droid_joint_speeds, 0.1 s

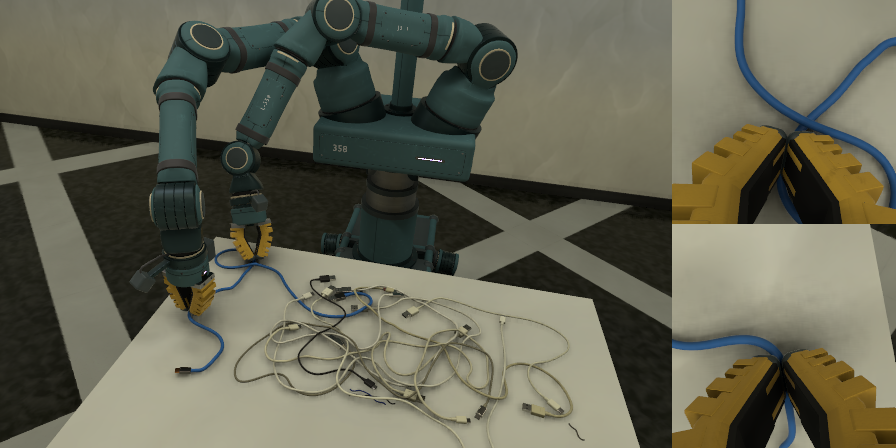R joints 30 72 36 66 -66 60 36, 667 -268 32, 0 0 -100, -21 -98 0, 0. L joints -67 90 -27 77 -22 35 110, 482 -228 17, 43 26 -86, 53 -85 0, 0. Torso joints 111. Camera 1243 102 611, -83 -18 -53, -23 97 3

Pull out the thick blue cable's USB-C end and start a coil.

[0.07, 0.10, 0.10, 0.05, -0.16, -0.02, 1.19, 1.00, 0.00, 0.03, 0.00, -0.02, 0.00, -0.01, 0.01, 1.00, 0.015]
